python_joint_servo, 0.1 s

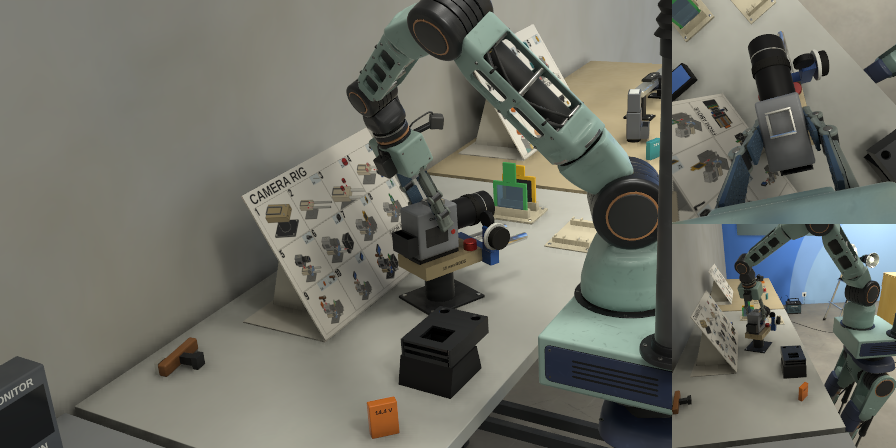R joints -26 37 -50 102 7 54 -88, 462 -196 176, -16 -35 -92, -91 42 0, 57. Torso joints 416. Base. Camera -401 1293 870, 55 -75 -38, -83 -55 -10
arm.servo_j([-0.446, 0.654, -0.877, 1.788, 0.116, 0.946, -1.535])
arm.gripper.move(0.057)
torso.move(0.416)
base.move(0.000, 0.000, 0.000)

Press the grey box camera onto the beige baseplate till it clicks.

arm.servo_j([-0.462, 0.657, -0.892, 1.793, 0.117, 0.943, -1.532])
arm.gripper.move(0.046)
